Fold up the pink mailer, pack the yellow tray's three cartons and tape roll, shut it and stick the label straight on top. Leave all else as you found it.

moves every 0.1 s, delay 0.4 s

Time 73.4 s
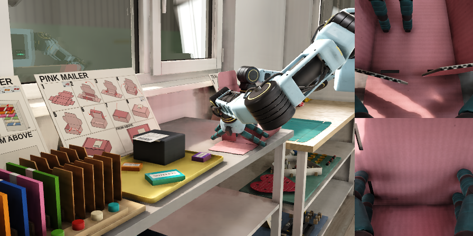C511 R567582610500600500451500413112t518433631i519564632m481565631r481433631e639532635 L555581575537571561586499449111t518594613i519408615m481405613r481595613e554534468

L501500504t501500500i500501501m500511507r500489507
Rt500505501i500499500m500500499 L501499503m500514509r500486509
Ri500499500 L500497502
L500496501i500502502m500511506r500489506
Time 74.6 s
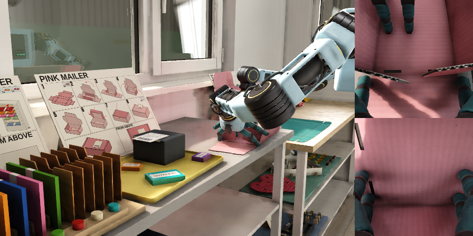C511 R567582610500600500452500413112t518434631i519566631m481566631r481434631e639532635 L555579575536571561586500449111t518595612i519405612m481431629r481569629e553533468

Lt500494505i500508506m500506502r500494502
Rm500499500 L500501501i500505504
hold
L501503502t500497502i500503502m500503500r500498500
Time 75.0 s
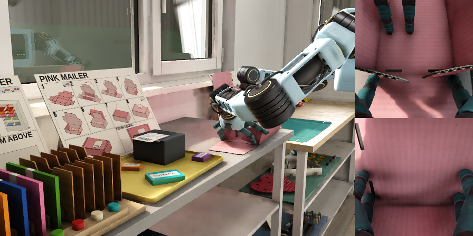C511 R567582610500600500452500413112t519434631i519566631m481567631r481434631e639532635 L554578574536571561586500450111t518594613i519407614m481442632r481558632e553533467

Rt500504501 L501504502t501496503i500503503r500498500
L501505501m500502500
L501506501i500503502m500503500r500497500
L501508501t500497502r500496500
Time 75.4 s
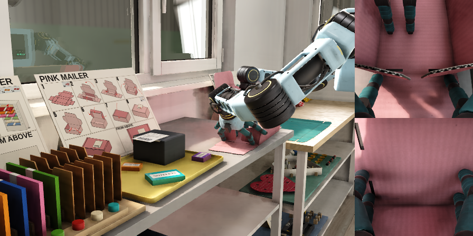C511 R567582610500600500452500412112t519434631i519566631m481566631r481434631e639532635 L554578574536571561587500450111t518591616i519411617m481446634r481553634e553532467

Rr500504501
L501509501
Rt500503501 Lt500495504i500507505m500505501
hold
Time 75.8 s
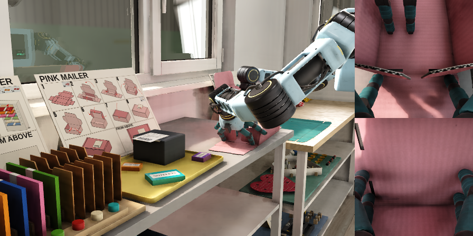C511 R567582610500600500452500413112t519434631i519566631m481566631r481434631e639532635 L554578574536570561587500450111t519590617i519411618m481447633r481553633e553533467

hold
Rt501503502m500499501
hold
R501507499t500504501i500498500m500497500r500505501
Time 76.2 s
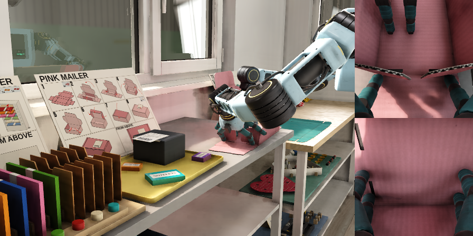C511 R567582610500600500451500413112t518434631i519566631m481566631r481434631e639532635 L554578574536570562587500450111t518588618i519413619m481447633r481553632e553533467

R502502497t500513500i500488500m500488500r500513500 Lt500496503i500505504r500495501
R503494495500502499500t500512500
R507482493t500512500i500488500m500487500r500513500 Li500505503m500505500
R512470492500502500500t500511500i500488500m500488500r500512500
R519460493t500501500i500498500m500498500r500502500e505487513
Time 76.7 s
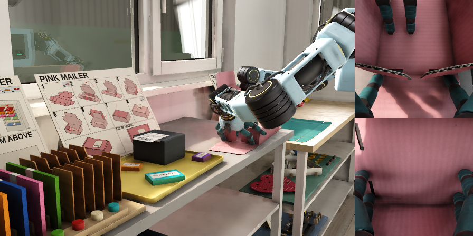C511 R567582610500600500451500413112t519434631i519566631m481566631r481434631e639532635 L554578574536570562587500450111t518587618i519415620m481447633r481553632e553533467

R524455494t500506500i500491501m500491501r500510501e507477521
R528454500498504500500t500504500i500495500m500495500r500504500e512468527 Lt501496503i500504503
R530458507496508500500i500496500m500496500e519465529
R532467518492518500500i500498500m500498500r500502500e533473528
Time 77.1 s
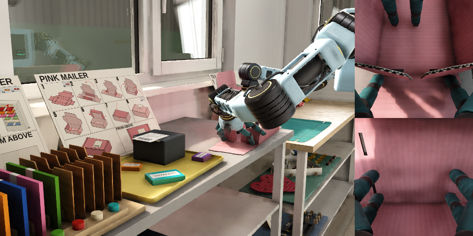C511 R569577608500600500450500413087t518449631i519552631m481552631r481449631e639531636 L554578575536570562587500450111t518587619i519416621m481448632r481554632e553533467

R533480528488528500500t500507500i500491500m500491500r500510500e547484525
R533489535485535500500t500501500i500499500m500499500r500501500
R531495537484538501500t500499500r500497500
R528497536483538500500
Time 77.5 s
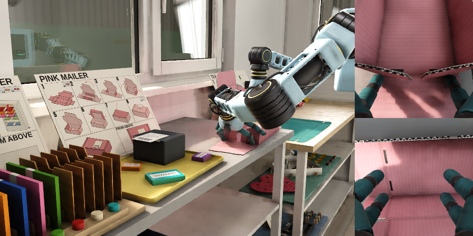C511 R577562607499600499447499415076t519454631i519546632m481546631r481455631e643522644 L554578575536570562587500450111t518587619i519416621m481448632r481554632e553533467

R524500534482537499500
R519502532479536496500
R515504530477536495500m500501500
R510505528474535494500
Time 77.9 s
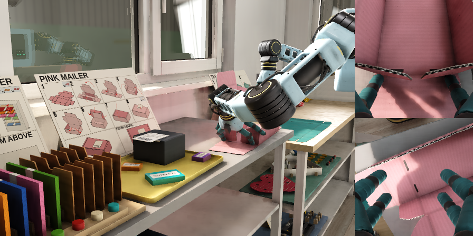C511 R588556617494599485420487441071t519456631i519543632m481543632r481458632e661518652 L554578575536570562587500450111t518587619i519416621m481448632r481554632e553533467

R507505525473534494500
R502504524472533494500
R498503524473533495500
R490502524476529495500
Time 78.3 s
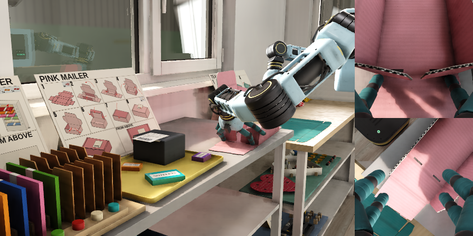C511 R595556627486593466403480485074t519455631i519545632m481545632r481455632e678515653 L554578575536570562587500450111t518587619i519416621m481448632r481554632e553533467

R482501523481523496500
R471499519488514498500
R462498514494507499500
R461497500
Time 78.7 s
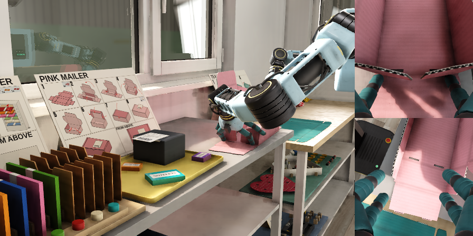C511 R596557635475580445405490530074t519455631i519545632m481545632r481455632e685514652 L554578575536570562587500450111t518587619i519416621m481448632r481554632e553533467

R466498484
R478498478
hold
R496499494
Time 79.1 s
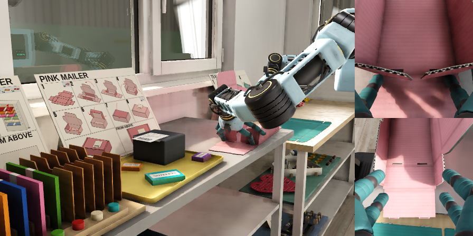C511 R588557643465570438413501550074t519455631i519545632m481545632r481455632e679518652 L554578575536570562587500450111t518587619i519416621m481448632r481554632e553533467

R499500499
hold
hold
hold
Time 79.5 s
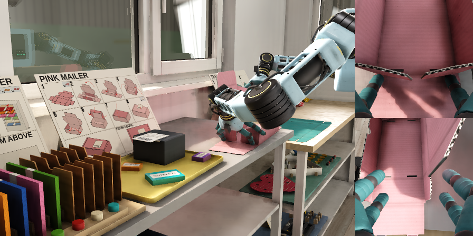C511 R579556638465570438414501550074t519455631i519545632m481545632r481455632e671521651 L554578575536570562587500450111t518587619i519416621m481448632r481554632e553533467

hold
R501500500
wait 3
R510500497
R519500493500499500500
R525500490
R524500488
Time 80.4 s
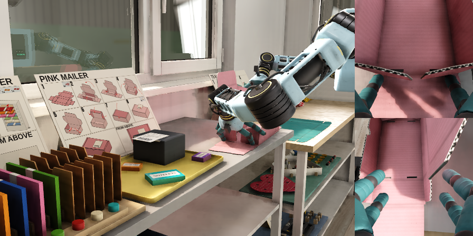C511 R578556637465570438414501550074t519455631i519545632m481545632r481455632e671521651 L554578575536570562587500450111t518586619i519416621m481448632r481554632e553533467

R520501486
R517501484 L502508500
R514500483 L502508500499500501500
R511499482500499500500
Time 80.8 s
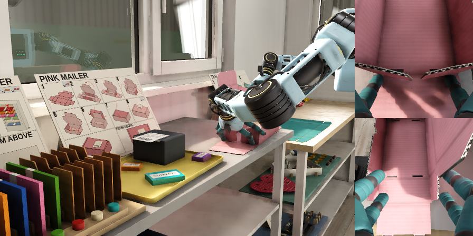C511 R583556636465570438413500550074t519455631i519545632m481545632r481455632e677520651 L554578575536570562587500450111t518586619i519417621m481448632r481554632e553533467

R508499481i500499500
R505500482i500498500
R503500487i500497500
R501500496
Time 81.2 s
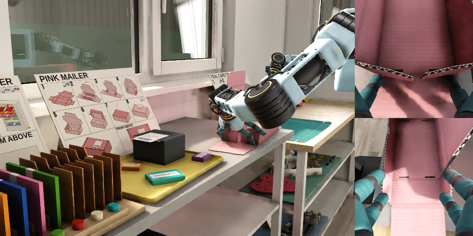C511 R590557631465570438413500550075t519455631i519546631m481545632r481455632e684517651 L554578575536570561586500450111t518586619i519420623m481447632r481554632e553533467

R497500512i500496500
R492500526i500495500
R485502534
R479505534
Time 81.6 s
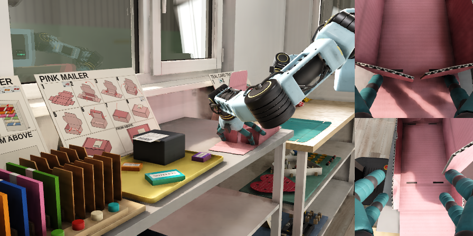C511 R592556625465571438413500550077t519455631i519548631m481545632r481455632e687516651 L554578575536570561586500450111t518586619i519420623m481447632r481553632e553533467

R477512531502500499500
R479519527504500498500i500501500
R486528519509501495500
R492535510513501493500i500502500
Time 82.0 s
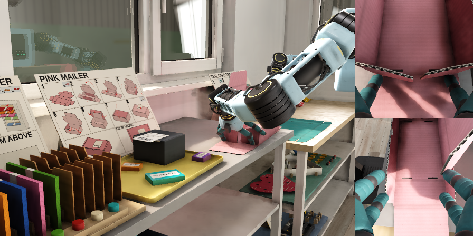C511 R590556631465570438413500549074t519455631i519545631m481545632r481455632e684517651 L554578575536570561586500450111t518586619i519420623m481447632r481553632e553533467

R497539502516501491500
R500538499517500491500
R500526498513500494500
hold
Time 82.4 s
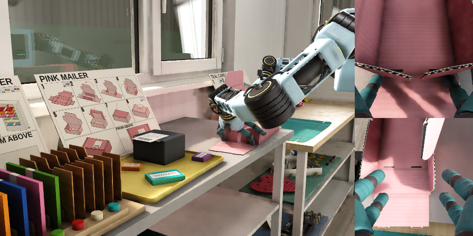C511 R583562641467573440413501549073t519455631i519544631m481545632r481455632e674521651 L554578575536570561586500450111t518586619i519419623m481447632r481553632e553533467

R500504500
hold
hold
R503502493
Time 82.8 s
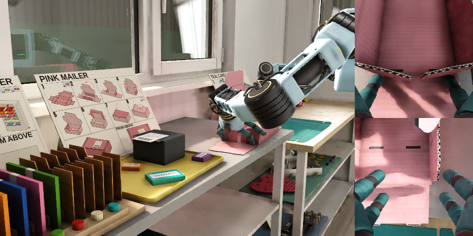C511 R582575642475585454413501549074t519455631i519545631m481545632r481455632e670523650 L554578575536570561586500450111t518586619i519419623m481447632r481553632e553533467

R506503485
R509503479
R510502477e512496501
R507501475
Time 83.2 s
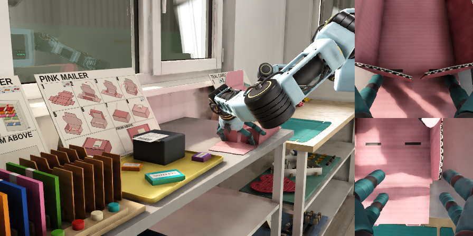C511 R582576642475586456413500549074t519455631i519545631m481545632r481455632e670523650 L554578575536570561586500450111t518586619i519419623m481447632r481553632e553533467

R502500474
R495500472i500497501
R491500472
R488501473
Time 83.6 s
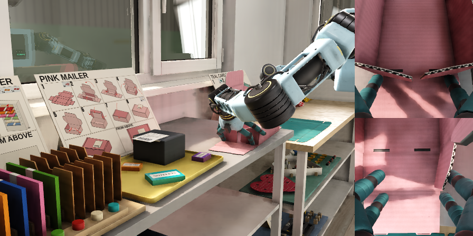C511 R585577636475587457413500549076t519455631i519547631m481545632r481455632e674523650 L554578575536570561586500450111t518586619i519419623m481447632r481553632e553533467

R486501474i500498500
R485501474
R485501475
R489501481 L502508501
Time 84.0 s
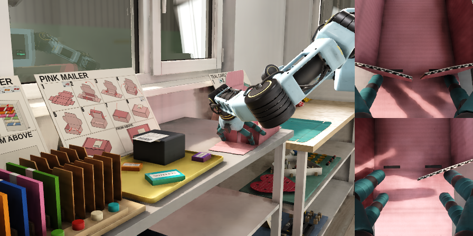C511 R584577627475587456413500550075t519455631i519546631m481545632r481455632e674524650 L554578575536570561586500450111t518586619i519419623m481447632r481553632e553533467

R495500492
R506499512i500501500
R516498530i500502500
R523497543i500503499r500500499
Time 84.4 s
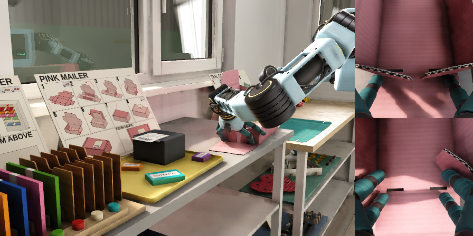C511 R580577619475586456413500550072t519455631i519544631m481545632r481455632e670526648 L554578575536570561587500450111t518586619i519417622m481447632r481553632e553533467

R527497546i500504499
R531497542i500502500
R535498534
R538498523
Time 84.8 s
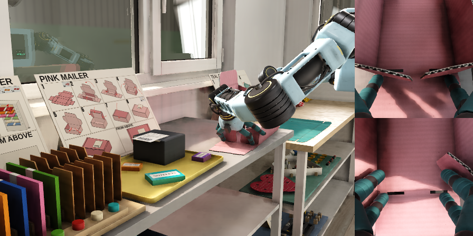C511 R581577620475586456413500550072t519455631i519543631m481545632r481455632e671526649 L554578575535570562587500450111t518586620i519417622m481447632r481554632e553533467

R537499514i500499500
R526500506
R514500502t500499500
hold
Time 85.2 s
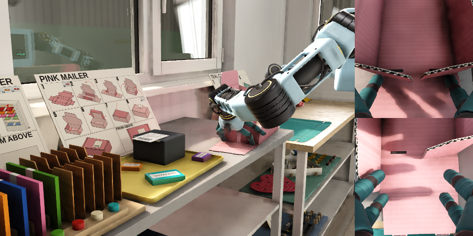C511 R591576634475586456413500549075t519455631i519546631m481545632r481455631e680521650 L554578575535571561587500450111t519586620i519417622m481447632r481554632e553533467

hold
hold
R494501490
R488502481
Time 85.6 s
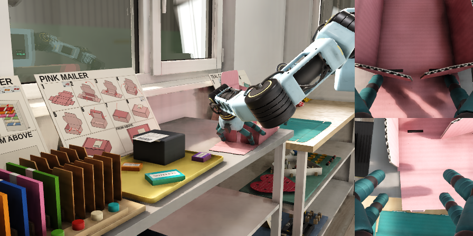C511 R601576638475586456413500549075t519455631i519546631m481545632r481455631e689515651 L554578575535571561587500450111t519586620i519417622m481447632r481553632e553533467

R482502480
R479502486
R476502493
R475502496
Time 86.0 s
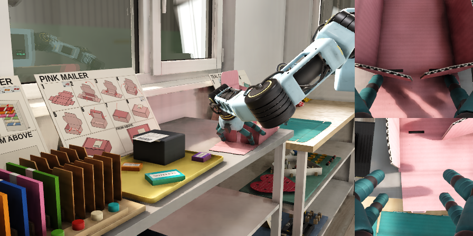C511 R600576636475586456413500549075t519454631i519545631m481545632r481455631e689515651 L554578575535571561587500450111t519586620i519418622m481447632r481554632e553533467

R476501493e477509500
R477500488
R480500482
R482500478t500502499
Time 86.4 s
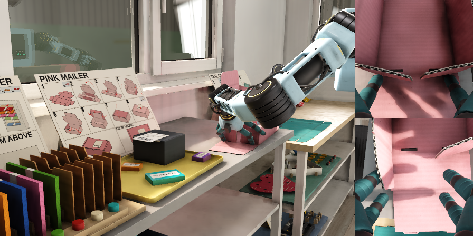C511 R593577632476586456413501549075t518454631i519545631m481545632r481455631e683520650 L554578575535571561587500450111t519586620i519418622m481447632r481554632e553533467

R484500476
R485501474t501501500
R485501473
R487502475
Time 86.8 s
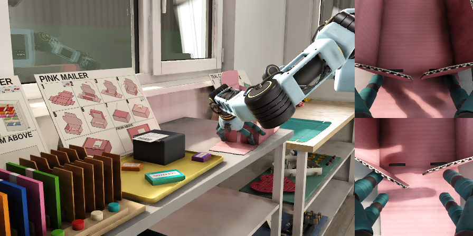C511 R585577628476586456413500549076t518454631i519545631m481545632r481455631e675523650 L554578575535571561587500450111t519585620i519418622m481447632r481554632e553533467

R490501482i500501500
R496500492
R507499511t500499500i500502500
R517499529t500498500
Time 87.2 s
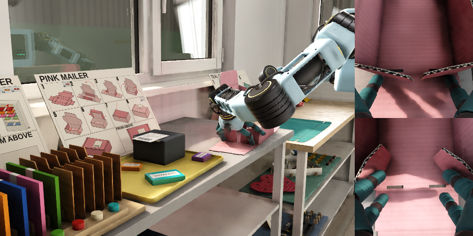C511 R580577620476586456413500549072t519456631i519545631m481545632r481455631e670526649 L554578575535571561587500450111t519585620i519417622m481447632r481554632e553533467

R524498543
R526498545i500503500
R519499533i500501500
hold
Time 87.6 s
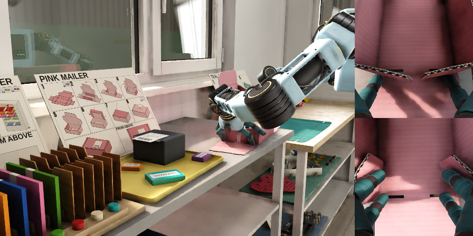C511 R580577619475586456413500549072t519456631i519544631m481545632r481455631e669527648 L554578575535570561587500450111t518586620i519417621m481447632r481554632e553533467

Ri500499500
hold
hold
hold
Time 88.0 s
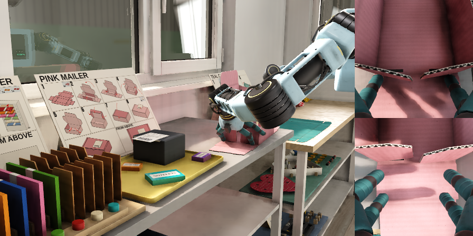C511 R587577632475586456413500549076t519454631i519546631m481545632r481455631e676523650 L554578575535571561587500450111t518585620i519417622m481447632r481554632e553533467

R508494514503498499500t500497500i500503500m500504499r500496500
R516489528506494499500t500485500i500515500m500516499r500484500
R521486538512484500500t500481500i500520500m500520500r500480500
R521487537516474502500r500484500
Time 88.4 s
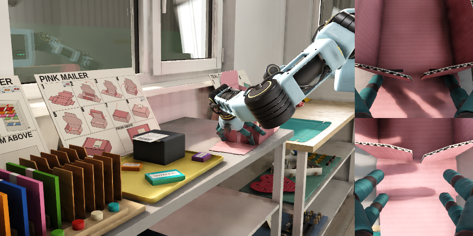C511 R587577632475586456413500549076t519454631i519546631m481545632r481455631e677523650 L554578575535571561587500450111t518585620i519417622m481447632r481554632e553533467

R519489534519467503500
R518491532519463504500
R519494530519462503500t500499500
R519497529519462502500
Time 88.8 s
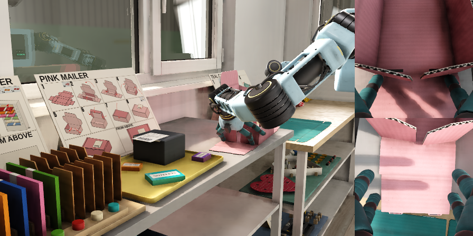C511 R593574641480590461408496539107t519438631i519561632m481561632r481439631e679520651 L554578575535571561587500450111t518585620i519417622m481447632r481554632e553533467

R520501528519463501500
R519505527518464500500
R519508525517464499500
R519510523517463498500
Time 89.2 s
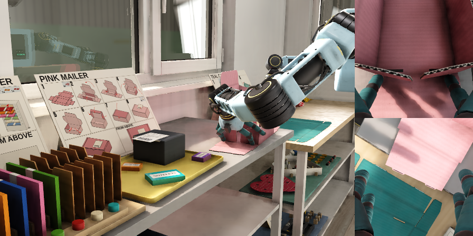C511 R599571653489596476401488496112t519434631i519566631m481566631r481434631e680516653 L554578575535571561587500450111t518585620i519417622m481447632r481554632e553533467

R518512520517463498500e512490500
R516511518516465498500
R511508512511475498500
R506504505506487499500
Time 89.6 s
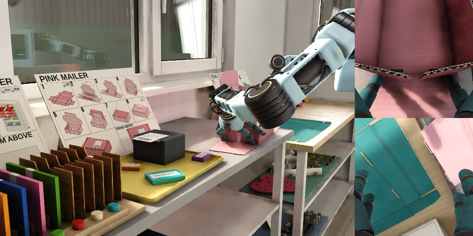C511 R606573662495600493412492452112t519434631i519566631m481566631r481434631e683513653 L554578575535571561587500450111t518585620i519417622m481447632r481554632e553533467

hold
hold
R500500500
R500501500
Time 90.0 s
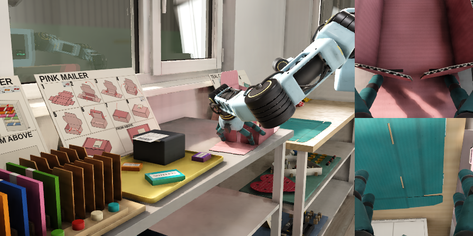C511 R611576668497600508436504423112t519434631i519566631m481566631r481434631e687510653 L554578575535571561587500450111t518585620i519417622m481447632r481554632e553533467

R498507499
R497513498
R495518498500499500500
R495518497
R495513495
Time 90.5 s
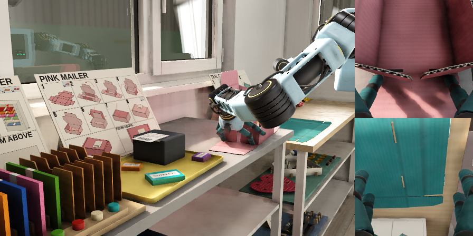C511 R611576668497599509437505422112t519434631i519566631m481566631r481434631e688509653 L554578575535571561587500450111t518585620i519417622m481447632r481554632e553533467

R495506492
R495501491
R495500491
R496500493
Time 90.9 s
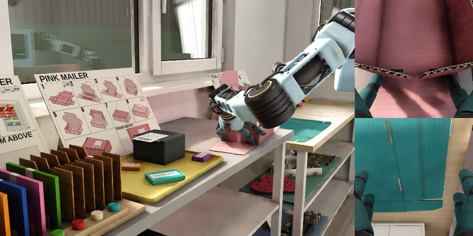C511 R610581668497600509438505422112t519434631i519566631m481566631r481434631e686512653 L554578575535571561587500450111t518585620i519417622m481447632r481554632e553533467

Ri500504498
R499496497i500506498
R500493498i500509497
R500489498i500511496
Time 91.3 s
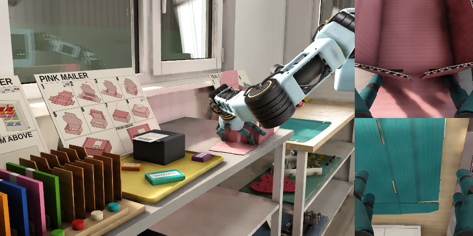C511 R608583665497599510438506422112t519434631i519562633m481566631r481434631e685513652 L554578575535571561587500450111t518585620i519417622m481447632r481554632e553533467

R499488498i500512496
R498487497496498502500i500513495
R497488497493497504500i500514494
R495490497488495507500i500515494
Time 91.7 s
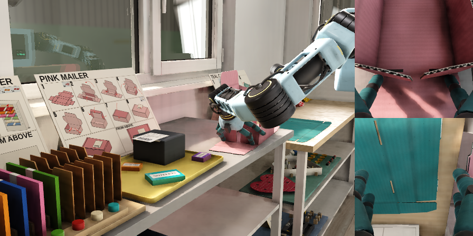C511 R608582665497599510438506422110t519434631i519559633m481566631r481434631e684513653 L554578575535571561587500450111t518585620i519417622m481447632r481554632e553533467

R495492497486494508500i500516493
R495495498488495507500i500516492
Ri500511494
R499499499i500507496
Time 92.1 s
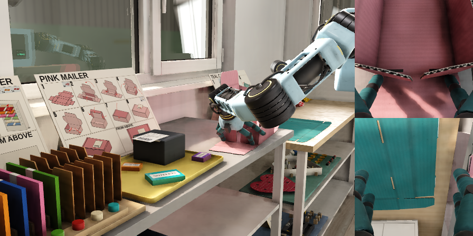C511 R608578664495600507439502421110t519434631i519560634m481566631r481434631e685512653 L554578575535571561587500450111t518585620i519417622m481447632r481554632e553533467

Ri500503498
Ri500501499
R499499498499500501500t500506500i500491502m500494500r500506500
R495497494494498503500t500512500i500482503m500488500r500512500
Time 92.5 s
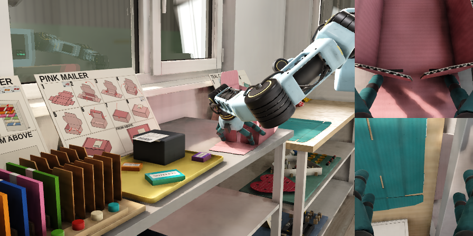C511 R606576663487599493444487418112t519434631i519572628m481566631r481434631e687511653 L554578575536571561587500450111t518585620i519417622m481447632r481554632e553533467

R491493489487496506500t500512500i500482503r500512500
R488492485481494508500t500511499i500485501m500490499r500511499
R486491483477494510500t500510500i500489500m500490499r500510500
R486492481476494511500t500503500i500496500m500496500r500504500
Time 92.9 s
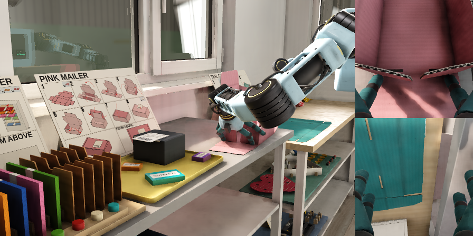C511 R606576663487599492444486418112t519435631i519571628m481565632r481435631e687510653 L554578575536571561587500450111t518585620i519417622m481447632r481554632e553533467

R486493479475494511500t500507501i500490501m500489501r500511501
R486494477476495511500t500512500i500484500m500483500r500518500
R486494476477497511500t500513499i500483499m500483499r500519499
R485493475479499511500t500497499i500507499m500506499r500496499
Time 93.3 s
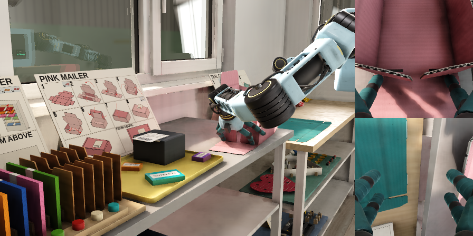C511 R602573658480594473451466420081t519451631i519548631m481551631r481450631e686512653 L554578575536571561587500450111t518585620i519417622m481447632r481554632e553533467

R486493475481500511500t500492500i500515500m500514500
R485492474482500510500i500517499m500517499r500488500e496509497
R486493475483500509500i500511499m500512499
R490495482488500507500i500508499m500509499
